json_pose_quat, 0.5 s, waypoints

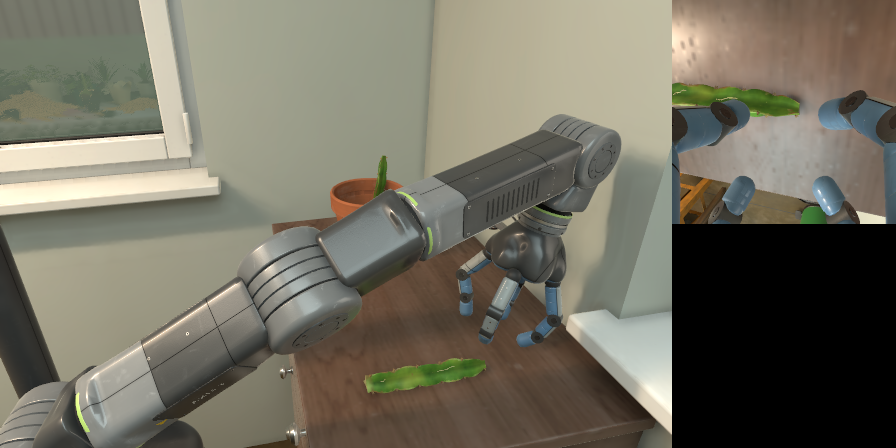R 576 79 86, -27 0 -96, 67 -71 -19, 66, tips 0 -41 147, 41 0 146, 0 41 146, -41 0 147. Camera 266 -391 500, 16 88 -44, 98 -20 -2
{"arm": {"position": [0.576, 0.079, 0.086], "rotation": [0.053, -0.917, -0.375, 0.126], "gripper": 0.066, "thumb": [0.000, -0.041, 0.147], "index": [0.041, 0.000, 0.146], "middle": [0.000, 0.041, 0.146], "ring": [-0.041, 0.000, 0.147]}}

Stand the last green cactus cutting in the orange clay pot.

{"arm": {"position": [0.564, 0.078, 0.074], "rotation": [0.052, -0.917, -0.374, 0.126], "gripper": 0.058, "thumb": [0.000, -0.036, 0.147], "index": [0.036, 0.000, 0.146], "middle": [0.000, 0.037, 0.146], "ring": [-0.036, 0.000, 0.147]}}
